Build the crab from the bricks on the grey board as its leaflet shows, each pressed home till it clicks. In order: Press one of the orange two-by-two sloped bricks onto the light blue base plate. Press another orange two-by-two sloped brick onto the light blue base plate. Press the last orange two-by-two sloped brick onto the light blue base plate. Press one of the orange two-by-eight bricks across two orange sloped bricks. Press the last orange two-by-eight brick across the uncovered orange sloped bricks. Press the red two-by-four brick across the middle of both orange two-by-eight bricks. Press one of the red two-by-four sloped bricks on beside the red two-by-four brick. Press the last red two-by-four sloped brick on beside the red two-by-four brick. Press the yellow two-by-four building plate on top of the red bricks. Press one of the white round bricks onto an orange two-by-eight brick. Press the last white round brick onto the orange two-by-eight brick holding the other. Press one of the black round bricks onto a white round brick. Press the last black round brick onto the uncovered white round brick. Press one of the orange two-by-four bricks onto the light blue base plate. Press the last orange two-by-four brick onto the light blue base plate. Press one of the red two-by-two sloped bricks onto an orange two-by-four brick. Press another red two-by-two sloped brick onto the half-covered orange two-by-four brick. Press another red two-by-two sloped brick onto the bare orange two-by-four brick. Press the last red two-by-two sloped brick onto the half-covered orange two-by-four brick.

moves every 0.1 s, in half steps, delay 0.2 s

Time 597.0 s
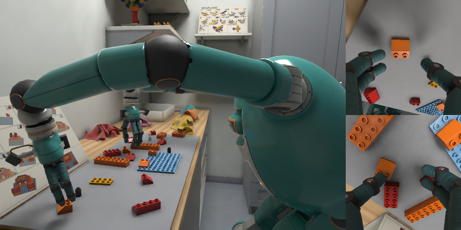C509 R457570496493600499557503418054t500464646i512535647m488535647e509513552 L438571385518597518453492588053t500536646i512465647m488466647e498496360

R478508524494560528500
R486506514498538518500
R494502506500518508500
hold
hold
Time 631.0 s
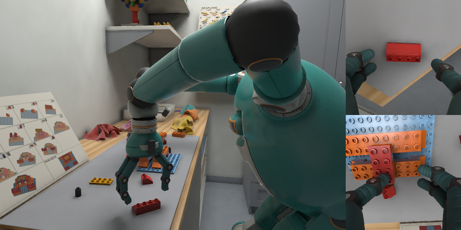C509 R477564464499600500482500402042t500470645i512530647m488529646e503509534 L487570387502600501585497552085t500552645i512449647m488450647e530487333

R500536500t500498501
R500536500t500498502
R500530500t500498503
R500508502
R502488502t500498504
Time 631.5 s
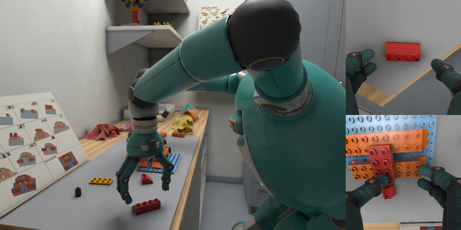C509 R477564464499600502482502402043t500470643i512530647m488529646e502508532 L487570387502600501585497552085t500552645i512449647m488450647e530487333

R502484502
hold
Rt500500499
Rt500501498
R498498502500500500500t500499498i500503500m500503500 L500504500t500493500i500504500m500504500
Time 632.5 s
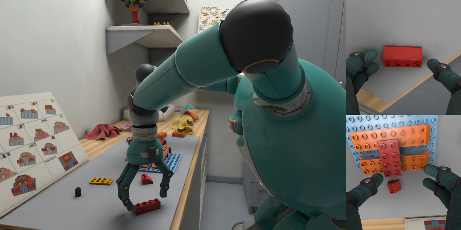C509 R473558475499600501471501404079t500451646i512547647m488547647e504506540 L487577388502600502585497552073t500545645i512455647m488455647e527489333

R456496638500540498500e536490584 Lt500498500i500505500m500505500
R454500638502542498500e540496578 Lt500495500i500505500m500505500
R456504638502542498500e538496566 Li500505500m500505500
R456508638502542500500 Lt500495500i500505500m500505500
R456518638500542500500 L500498504t500495500i500505500m500505500
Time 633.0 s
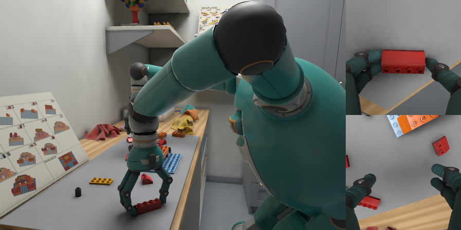C509 R462558512501600501437502422085t500449645i512550647m488551647e514505561 L487579388502600502585497552062t500542645i512462647m488462647e527489334

R456544632500540498500 L500488518500504500500t500499500i500501500m500501500
R460564622502536498500 L498470542500510500500t500495500i500503500m500503500
R472558586502524500500 L496446586500520500500t500489499i500507499m500507499
R484538548500514502500 L496426626498528500500t500485498i500510498m500511498e424462568
R492518520 L498418648498534500500i500511498e412452594
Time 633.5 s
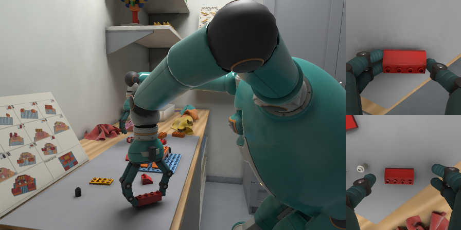C509 R454569541503600501418503444085t500449645i512550647m488551647e520510570 L486572398502600502589497545060t500540646i512463647m488463647e521487338

L498422652500534500500t500486497i500512498m500512498e416452612
R500500498502500500500 L496446652500534500500e422462622
L496470652500534500500e428476632
L498488654502534500500t500486498e438488638
L498498654502534502500
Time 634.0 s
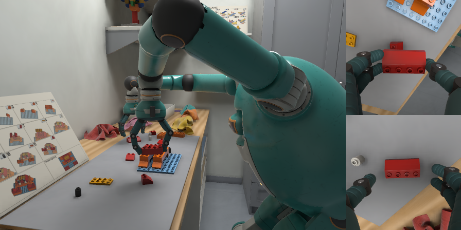C509 R453571543502600502416503446085t500449645i512550647m488551647e521511570 L486556438502600500599498515058t500539645i512463646m488464647e499476369

L496508650502534502500
L498514640500532500500e474520634
L498520604500524500500e486522600
L498520562502516502500e494518560
L498514524
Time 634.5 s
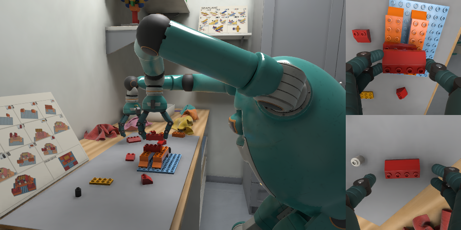C509 R453571544502600502416503446085t500449645i512550647m488551647e521511570 L485558477502600499599498485058t500539645i512463646m488464647e490479404

hold
hold
hold
L498504500500502498500
L496510498
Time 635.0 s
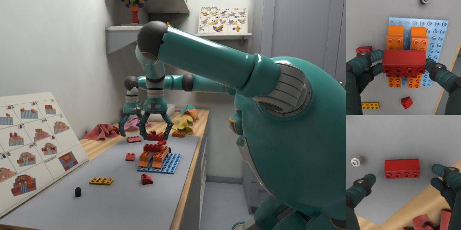C509 R453571543502600502416503446085t500449645i512550647m488551647e521511570 L485559478501600500599499483058t500539645i512464646m488464647e490480407

L496518498500502498500
L498522498
L500522500
L500518500
L500514498
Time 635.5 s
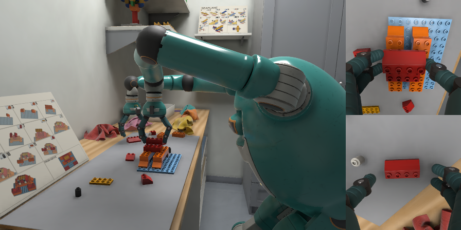C509 R453571543502600502416503446085t500449645i512550647m488551647e521511570 L484564478503600500598497482058t500539645i512463646m488464647e489483407

L500514496
L500514496
L498512498
L498508500
hold
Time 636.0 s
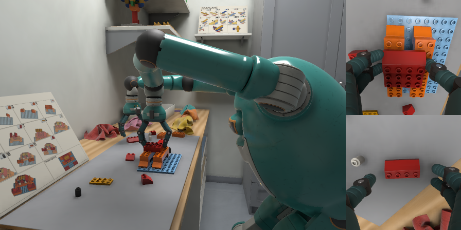C509 R453571543502600502416503446085t500449645i512550647m488551647e521511570 L484567477503600500598497482058t500539645i512464646m488464646e488485407

hold
R502520502t500507500i500496500m500495500 Lt500493499i500505499m500506499
R504536504e504510504 L498504500t500499500i500500501m500500501
R502538504i500496500m500495500e500510500 L496500500t500501500i500498500m500498500
R500528502t500502500i500495500m500495500 L496494500t500502500i500497500m500497500
R500518500i500495500m500495500 L498482500t500503500i500496500m500496500
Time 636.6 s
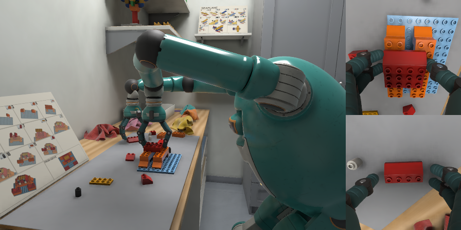C509 R453577544502600502416503446074t500455645i512547647m488546647e521513571 L484567477503600500598497482062t500542645i512462647m488463647e488485407

R500508500t500495500i500495500m500495500 L500470500t500503500
Ri500495500m500495500 L500466500500500502500
R500500500500502500500t500496500i500495500m500495500 L496474502500498502500t500500501i500498500m500498500
Ri500495500m500495500 L476484506t500499500m500498500
Ri500495500m500495500 L456494510
